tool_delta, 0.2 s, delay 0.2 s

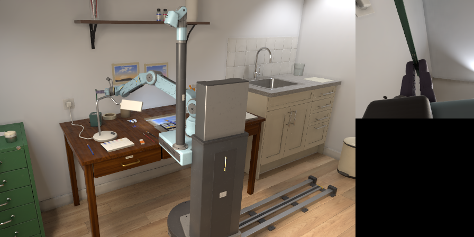R -588 467 1935, -98 0 -22, 22 -1 -98, 7. Base. Camera 731, 0 33 94, 100 -1 0

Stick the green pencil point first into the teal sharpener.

R520487521501499499493 B500500500
